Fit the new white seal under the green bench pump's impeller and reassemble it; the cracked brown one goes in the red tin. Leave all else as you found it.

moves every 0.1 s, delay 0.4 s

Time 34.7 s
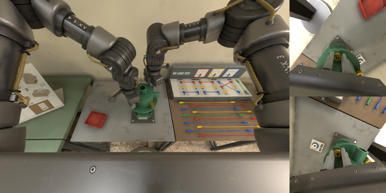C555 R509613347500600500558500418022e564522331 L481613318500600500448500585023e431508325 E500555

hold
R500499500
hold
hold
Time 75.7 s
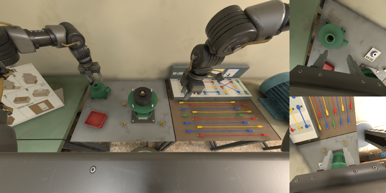C555 R548598323500600500501500400033e605507314 L417619371500600501597500523060e387532321 E500555

L547475477500476499500e524474501
L546475477499476499500e526475501
L547478477499477500500e528481503
L549481476499476500500e532482503
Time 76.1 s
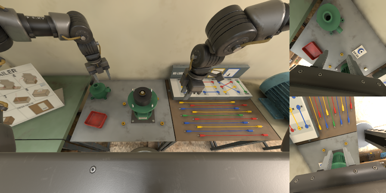C555 R548598323500600500501500400033e605507314 L436608361499600500583500555060e393521321 E500555

L549486476499476500500e535483502
L550490476500476499500e536488503
L550494475500476499500e536496505
L550497475499476500500e539500506
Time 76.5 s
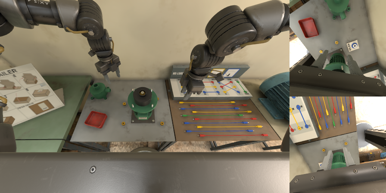C555 R548598323500600500501500400033e605507315 L456598351500600501559500581060e404511321 E500555

L549503475499477500500e541504506
L547508477500478499500
L532519484500485499500
L516527492500493500500
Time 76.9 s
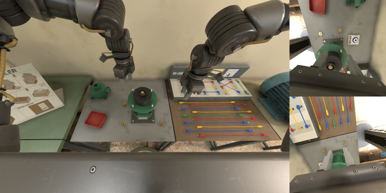C555 R548598323500600500501500400033e605507315 L478594341500600500527500596060e419505323 E500555

L504525498
L500517500500499499500
L499508500
hold
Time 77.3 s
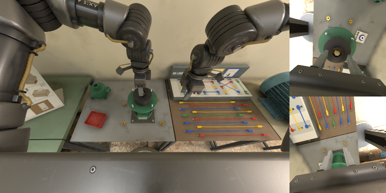C555 R548598323500600500501500400033e604507315 L494600333500600500501500600060e435509326 E500555

hold
hold
R500500500500500500497 L500500500500500500460
L500500500500500500460
